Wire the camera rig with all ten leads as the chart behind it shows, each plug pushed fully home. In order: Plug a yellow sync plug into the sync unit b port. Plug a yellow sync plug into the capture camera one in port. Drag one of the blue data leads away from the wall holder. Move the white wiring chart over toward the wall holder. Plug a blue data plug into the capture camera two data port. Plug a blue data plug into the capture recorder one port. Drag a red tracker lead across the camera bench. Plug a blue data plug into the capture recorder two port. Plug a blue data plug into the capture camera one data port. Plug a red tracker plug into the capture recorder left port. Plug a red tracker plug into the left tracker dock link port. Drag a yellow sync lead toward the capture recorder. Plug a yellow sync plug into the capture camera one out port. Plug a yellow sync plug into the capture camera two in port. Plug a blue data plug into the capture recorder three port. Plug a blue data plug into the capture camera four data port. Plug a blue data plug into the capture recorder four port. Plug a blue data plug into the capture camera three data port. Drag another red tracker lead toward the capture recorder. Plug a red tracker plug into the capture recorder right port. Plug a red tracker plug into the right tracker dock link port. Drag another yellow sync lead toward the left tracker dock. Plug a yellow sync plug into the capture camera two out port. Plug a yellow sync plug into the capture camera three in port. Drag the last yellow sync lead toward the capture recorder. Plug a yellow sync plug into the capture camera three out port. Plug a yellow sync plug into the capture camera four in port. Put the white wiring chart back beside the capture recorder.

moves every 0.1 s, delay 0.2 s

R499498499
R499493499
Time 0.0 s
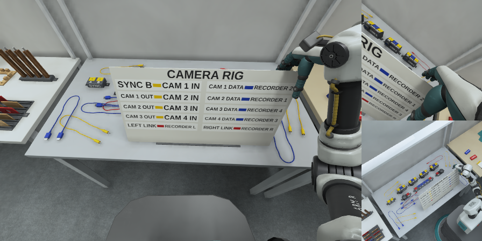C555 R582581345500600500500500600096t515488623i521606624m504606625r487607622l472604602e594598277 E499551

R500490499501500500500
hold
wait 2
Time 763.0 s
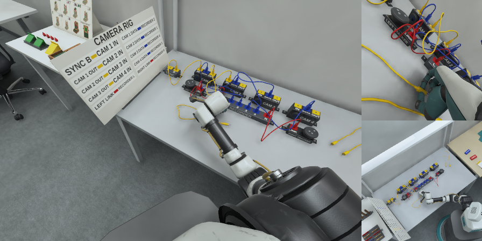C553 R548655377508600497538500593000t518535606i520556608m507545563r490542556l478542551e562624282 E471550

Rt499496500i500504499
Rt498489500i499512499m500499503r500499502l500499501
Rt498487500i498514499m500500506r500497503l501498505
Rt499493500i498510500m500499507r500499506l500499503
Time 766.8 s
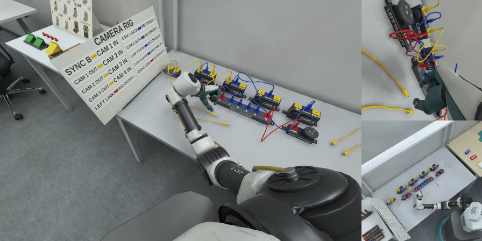C553 R543638379552581472548500588016t515525625i515568626m506544574r490540566l478539559e530620298 E471550

Rt500504499i500496499m501500500r500501500l501500500
R500501499499500498500t501508498i501492498m500500498r500500498l500500499
R501507499496500493500t499497501i499505501m500500501r500500501l500500501
R501512498494500488500
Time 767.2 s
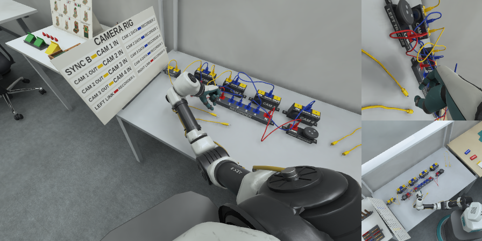C553 R543639379553580472548500588006t516531623i516561624m507543573r490541565l479539559e529620298 E471550

R500514498493500486500
R500514498493500486500
R501514498493500486500
R501514498494500489500
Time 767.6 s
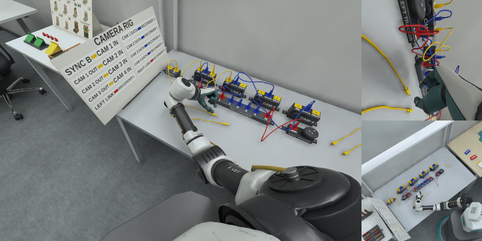C553 R544643379563569466548500588012t515528624i515566625m506544574r490541566l479539560e527619298 E471550

R500515498
R500514499
R500512499
R500508499
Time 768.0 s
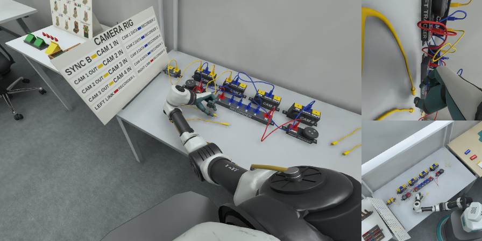C553 R545650378571559461548500588013t515527624i515566625m506544574r490541566l479539560e523618300 E471550

hold
hold
hold
hold
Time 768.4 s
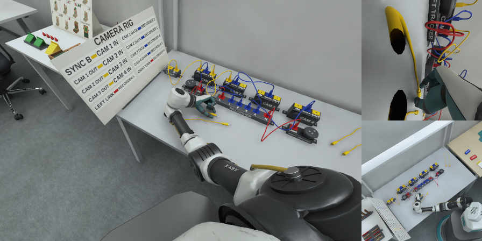C553 R545652378571559461548500588013t514527624i515566625m506544574r490541566l479539560e523618300 E471550

R500499499
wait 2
Rt501505500i500496500
hold
Rt501505500i501495500
Rt501505500i501495500
Ri501495500
Rt501504500i501494500
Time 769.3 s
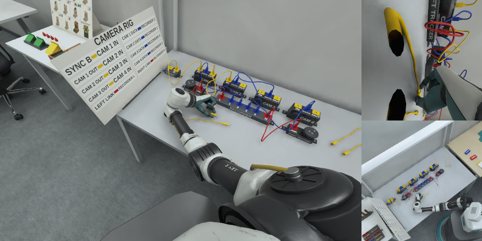C553 R545652378571559461548500588007t515532624i515563626m506544574r490541566l479539560e523618300 E471550

Rt500505500i501493500
Ri501493500
Rt500502499i501494498
Rt501509497i502488496m500500498r500500498l500500498
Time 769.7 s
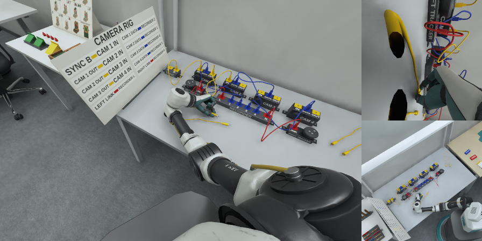C553 R545652379571559462548500588001t515536625i515560627m506544574r490541566l479539560e523618300 E471550

Rt502515494i503483493m500500497r500500497
Rt502518493i503481492m500500497r500500497l501500497
Rm500500497r500500497
Rm500500497r500500497l501501497
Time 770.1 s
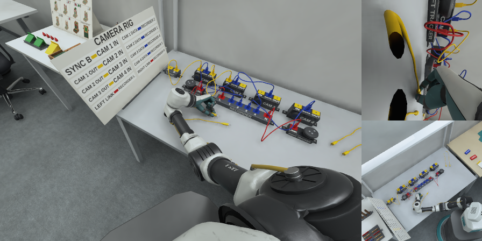C553 R545652379571559462548500588000t515537624i516558626m506544572r490541564l479539558e523618300 E471550

Rm500500497r500500497
Rm500500497r500500497l500500498
Rm500500497r500500497l500500498
hold
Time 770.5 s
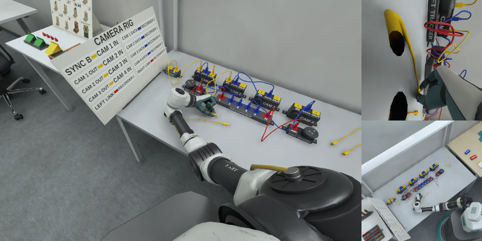C553 R545652379571559462548500588000t515537624i516558626m506544569r490541560l479540555e523618300 E471550

Rm500500497r500501498l500501498
R499497498
R499495498
R500491498t502514495i503484494m500501498r499501499l500501499
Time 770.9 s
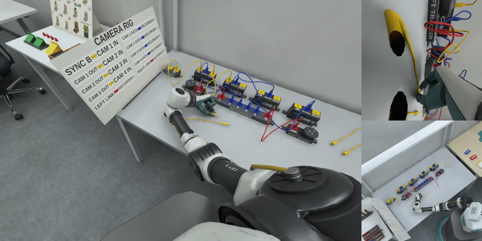C553 R545652378571559461548500588000t515537624i516558626m507544565r491541557l479541552e523618300 E471550

R500488499t502509498i502489497
R500485499t502508498i502491497r499501499
R500484499
R500487499i501491497r500501500
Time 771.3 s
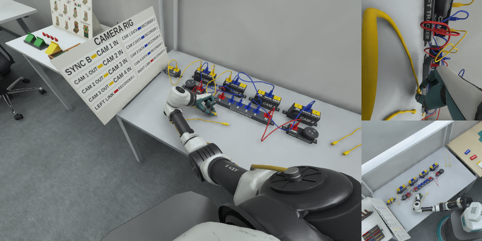C553 R545649378571559461548500588000t515536625i516558626m507545563r490542556l478542551e523618300 E471550

Rm500500501
hold
hold
R500487499
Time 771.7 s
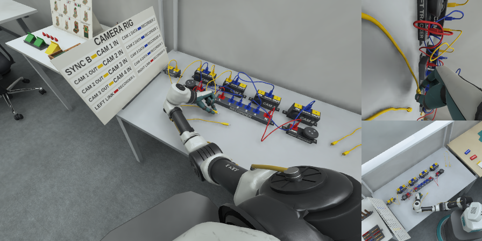C553 R545646378571559461548500588000t516536625i516558626m507545564r490543556l478542551e524618300 E471550

R502475501501500502500
R507460506502500508500
R513452511502500515500
R521446518503500522500
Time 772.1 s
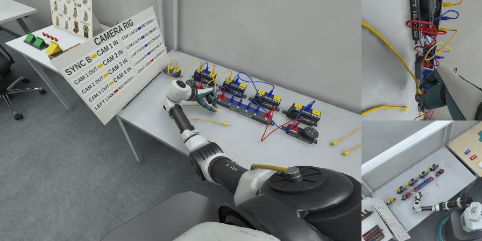C553 R546639379569562462548501588000t516536625i516558626m507545564r490543556l478542551e525617301 E471550

R526447522504499527500t501511497i502489497
R529447526506498529500t501513496i502487496m500500499
R529450526506496528500t501511496i502489496r500500499
R530453526507495526500t501512496i502487496
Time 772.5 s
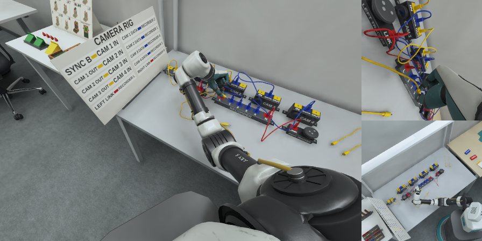C553 R554620388545583467545511589000t515536625i516558626m507545564r490543556l478542551e538609312 E471550

R531457526508494525500t501514495i502486495
R531465526509493525500t502516494i503484494
R531473526509493525500t502518494i503482493
R532481527510494525500
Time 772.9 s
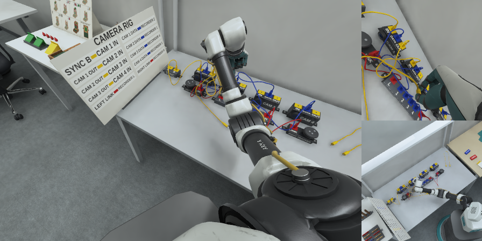C553 R565605398517596478533515593000t515537624i516557626m507545563r490543556l478542551e559596319 E471550

R533487528511496526500
R534495526512498528500t502518493
R535501523513501529500
R536509519514503530500
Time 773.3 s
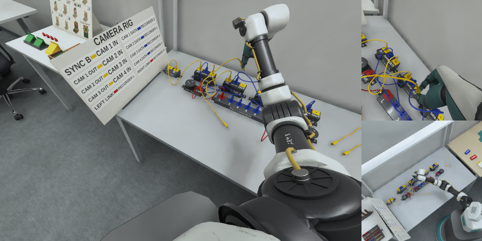C553 R576600409486599491522512597000t515537624i516557626m507545563r490543556l478542551e579584317 E471550

R535516516515505529500
R529526510513506524500
R522534504511506518500
R511541500507504510500
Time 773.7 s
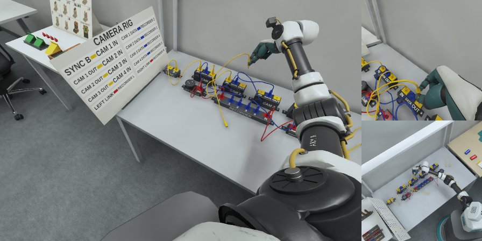C553 R588605417451587510524503597000t515537624i516557626m507545563r490543556l478542551e593577309 E471550

R505542498
R500538497
R499529497t502515495i503484494
R499516498t501510497i502490497
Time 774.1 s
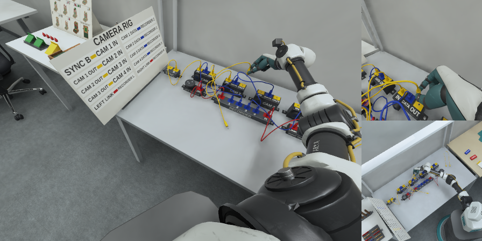C553 R590620418444581516527499596000t515537624i516557626m507545563r490543556l478542551e593581306 E471550

Rt501509497i501491497
Ri501491497
hold
Rm500500501
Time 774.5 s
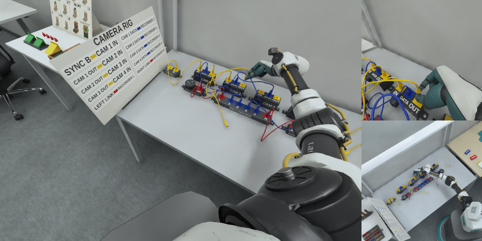C553 R591625418444581516527499596000t515536624i516558626m507545563r490543556l478542551e592583307 E471550

hold
hold
R499497497
R499497496
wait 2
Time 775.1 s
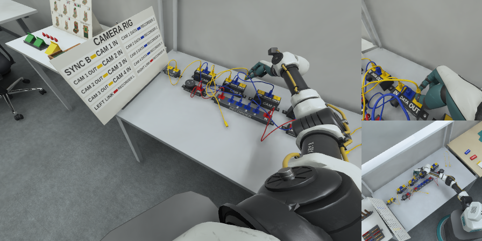C553 R590625417444582516527499596000t515536624i516558626m507545564r490543556l478542551e592583306 E471550

hold
R499505498501500503500
R499511498501500506500
R499513498
R500507498501500502500
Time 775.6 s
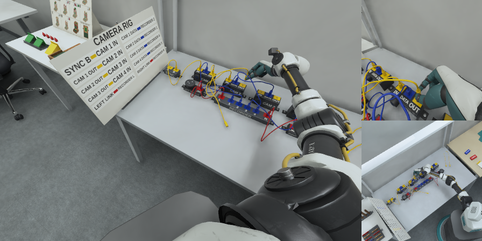C553 R591626417443580517527499596000t515536624i516558626m507545564r490543556l478542551e591584307 E471550

R499505498
R499503497
R499502498
R500501498
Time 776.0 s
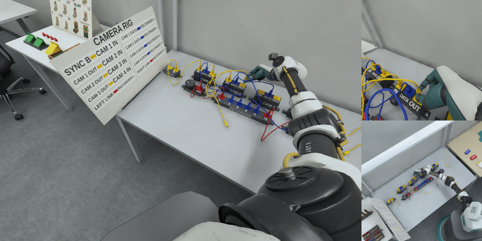C553 R590630417440578517527499596000t515536624i516558626m507545564r490543556l478542551e590585307 E471550

R499501498
R499502497
R499501497
R499501497
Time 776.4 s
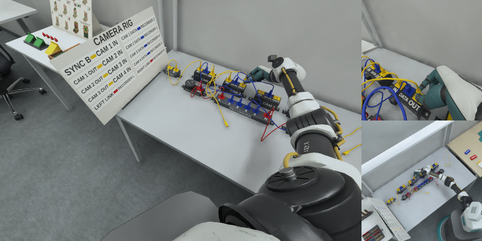C553 R590631417440578518527499596000t515536624i516558626m507545564r490543556l478542551e589585308 E471550

Rt501511497i502489497
Rt501512496i502487496m500500499
Rt501514495i502485494
Rt501515495i502484494
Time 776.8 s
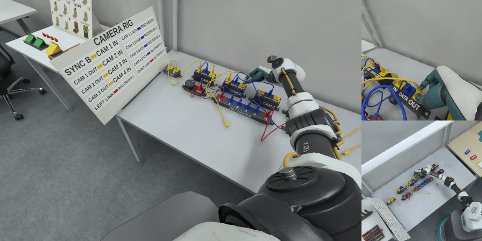C553 R591632417440578518527499596000t516537624i516558626m507545564r490543556l478542551e589585308 E471550

Rt501517494i503483493
Rt501518493i503482493
R499501498
R499504497t502517494i503483494
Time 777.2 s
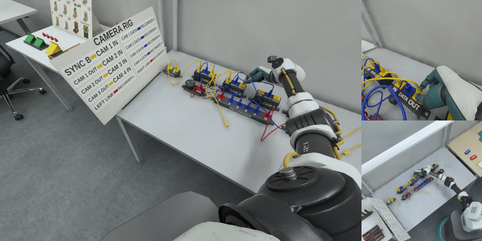C553 R591632417440578518527499596000t516537624i516557626m507545563r490543556l478542551e589585308 E471550

R498506497
R498506497
R498504497
hold
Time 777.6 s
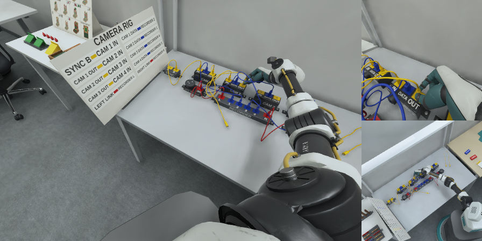C553 R591633418440578518527498596000t516537624i516557626m507545563r490543556l478542551e588586309 E471550

hold
hold
Rt500516494
hold
R498504498
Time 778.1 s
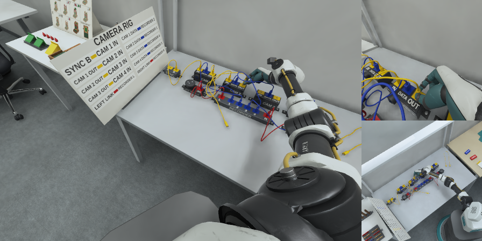C553 R591633418440578518527498596000t516537624i516557626m507545563r490543556l478542551e588586309 E471550

R498505498
hold
R498505497499500500500
hold
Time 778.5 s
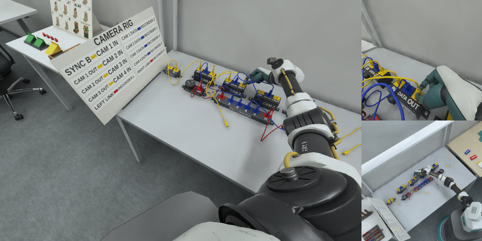C553 R591634418440578518527498596000t516537624i516558626m507545563r490543556l478542551e588586309 E471550

hold
Rt500515495i503483494
R498501498t499507498i501492498
R498496498499500498500t500499500i499500500
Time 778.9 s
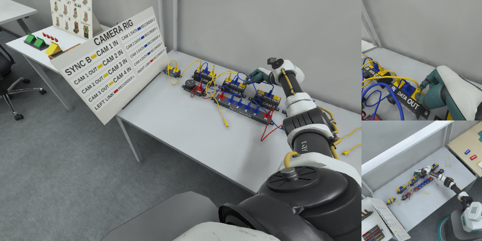C553 R591634418440578518527498596000t517537624i516558626m507545563r490543556l478542551e588585310 E471550

R497492499497500491500t500498500i499502500
R494489499495500484500t500496500i500504500
R492486499494500479500t499492500i499508499m500499503r500499502l500499502
R492486498494500477500t499492500i499507499m500498504r500499504l500499503
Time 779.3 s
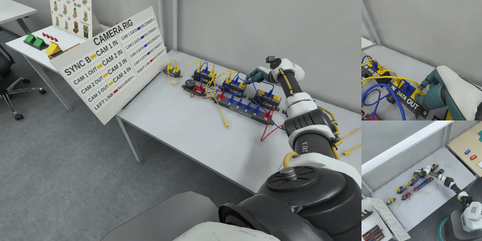C553 R591632417448584515527500596004t517534624i516560627m507545563r490543556l478542551e588586308 E471550

R493487499494500477500t499496500i499503499m500499508r500497505l501497504
R494488500494500479500r500499506l501499505
R496491500496500486500m499500505
Rr500501503l500500503
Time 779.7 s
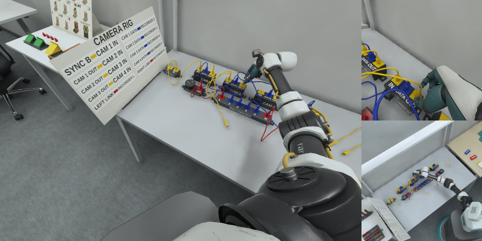C553 R589629418474596507527500596012t516528624i515566625m507543570r490540562l479539556e584589310 E471550

R500498498500500498500m500500502r500500502
Rm500501502r500500502l500500502
hold
Rm500500501
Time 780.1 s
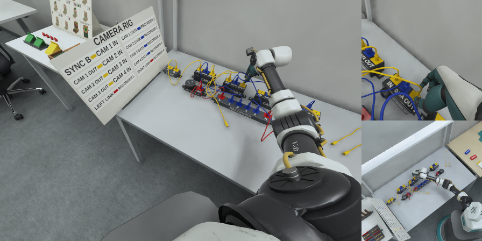C553 R590628418480598506527500596012t516528624i515566625m506543573r490541565l478539559e582590311 E471550

Rt500505500i501495500
R499500499
R500500500t499505500i500495500
Rt499504500i500495500
Rt499504500i500495500
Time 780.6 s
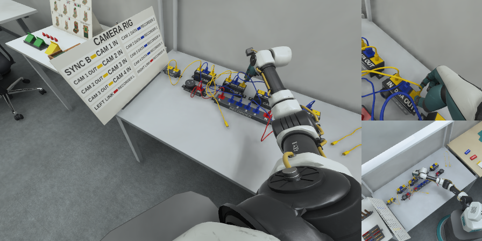C553 R589628418480598506527500596006t516532624i516562626m506543574r490541566l478539560e581590311 E471550

Rt500504500i501494500
Rt501505500i501494500
Rt501505500i501494500
R499500497t501504499i501495499
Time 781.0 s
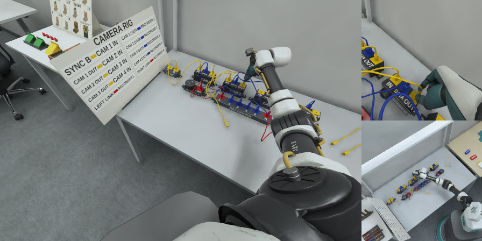C553 R589628418480598506527500596000t515537625i516556626m506543574r490541566l478539560e581590311 E471550

R499505496t501513496i502486495m500500498r500500498l501500498
R499509495t501521493i503480492m500500497r500500497
R499513495t502524491i504480491m500500497r500500497l501500497
R499516496t502526491i503480491m500500497r500500497
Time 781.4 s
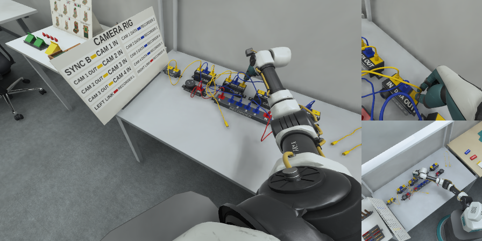C553 R590629418480598506527499596000t515536625i517551625m506543573r490541565l479539558e582590311 E471550

R501518496m500500497r500500497l500500498
R503514496i503486493m500500497r500500497l500500498
R504508497t505523492i503485493m500500497r500500497l500501498
Rm500500497l501501498
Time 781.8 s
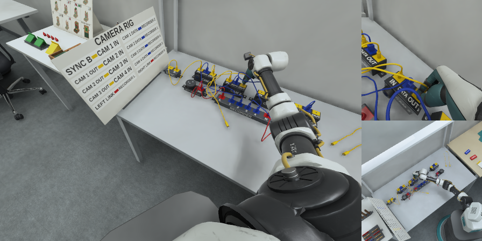C553 R589633418480598506527499596000t512540625i518545624m506543568r490541561l479539556e582592310 E471550

Rm500500497r500501497l500501498
Rm500500497l500501498
Rm500501498
hold
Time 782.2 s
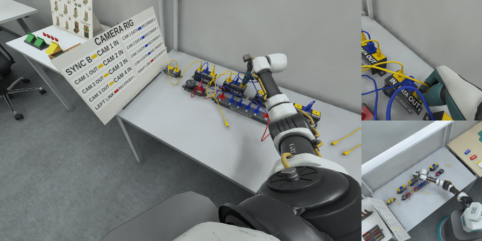C553 R589634418480598506527499596000t511539625i518544623m506544565r490541558l479541553e581592311 E471550

R502500497t506516494i502493496m500500502r500500501l500500501
R499497498t505501498i499509501m500500506r500499502l500500503
Rt504490499i497519502m500500506r500499506l501498506
R499496499t503489500i496519501m500500507l501498506
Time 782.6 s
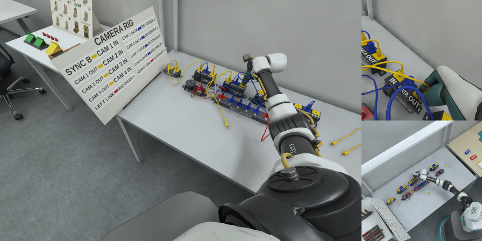C553 R588634417480598506527500596000t512540624i520548624m506544566r490541558l478541553e581592311 E471550

R501493499i496518501m500500507l500499504
R502490498t500496500i496512500r500500502
R502488499i499502500m500499502r500500502l500500501
R502488498i500497500m500499499r500500502
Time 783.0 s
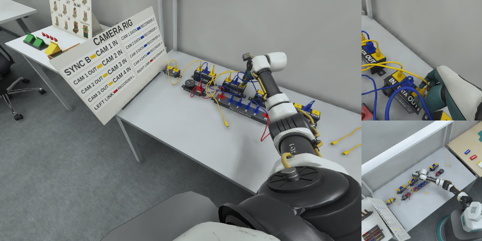C553 R588632417480598506527500596013t515529624i515569625m507544575r490540564l478539559e581592310 E471550

R502488498
R502488498
R502491498
hold
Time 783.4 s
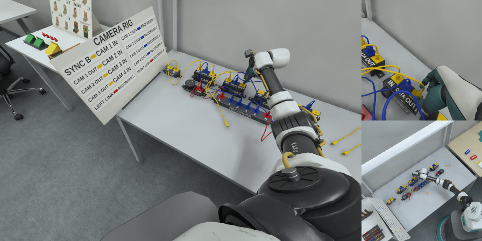C553 R589629417480598506527500596011t515528624i515566625m507543574r490540565l479539559e582590310 E471550

hold
hold
R500500500t500504500i500496500
R501501501
Rt500504500i500496500
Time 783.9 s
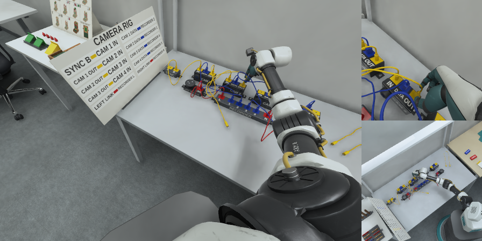C553 R590628418480598506527500596010t515529624i515565625m507543574r490540565l479539559e582590311 E471550

Rt500504500i500496500
Ri500496500
Rt500504500i501496500
Rt500504500i501496500
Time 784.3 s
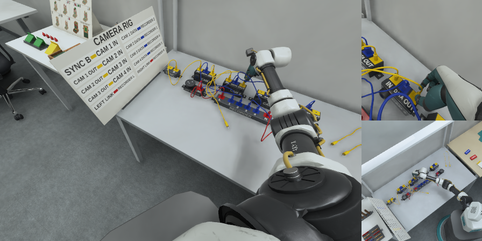C553 R590629418480598506527500596002t515534624i516560625m507543574r490540565l479539559e581590311 E471550

Rt500504500i501496500
R499498498t500504500i500496500
R498499497t500501500i500499500
R497503496t501508497i501492497m500500499l500500499
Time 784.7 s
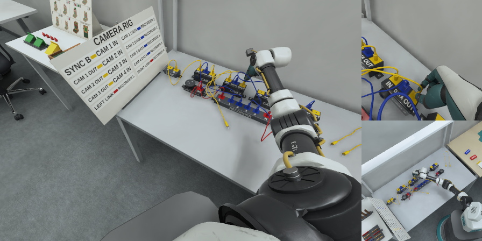C553 R590629418480598506527500596000t515538625i516556626m507543574r490540565l479539559e581590312 E471550

R498506496t501515494i502485494m500500497r500500497l500500497
R499510496t502519492i503481492l501500497
R499513496t502519493m500500497r500500497
R499517496m500500497r500500497l501501498
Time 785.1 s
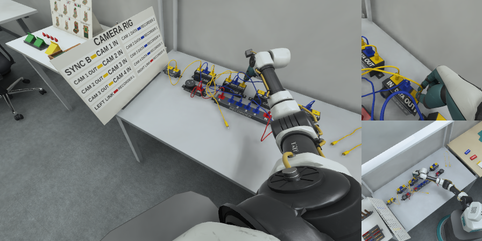C553 R589629418481598507527499596000t515540624i516555625m507543572r491540563l479539557e582591311 E471550

R500518496t501516494m500500497l500500498
R502517496m500500497r500500497l500500498
Rm500500497r499500497l500500498
Rt497499501i500500501m500500507r499500506l500500505
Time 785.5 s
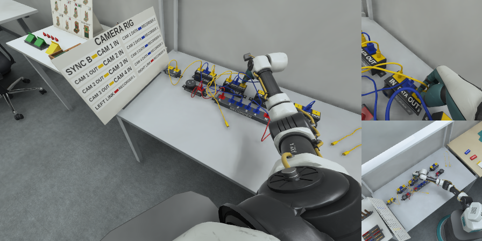C553 R589634418480598506527499596000t518544623i517552624m507543567r491540560l479539555e581592310 E471550

Ri500499501
Rt497499501i500497500
Rt497498500
R502501497t497486500i498513499
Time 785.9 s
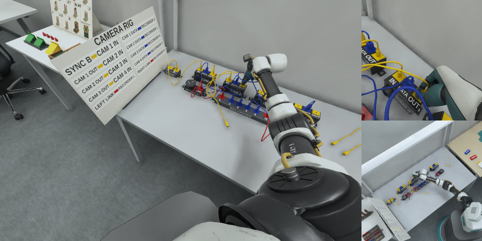C553 R589634418480598507527499596000t517541625i517554626m507543573r490540566l479539559e581592311 E471550

R499498498t497484499i497516498m499501502
R498497498t498488499i497517497
R497495499t500497500i499507499
R498494498t501502500i500499501
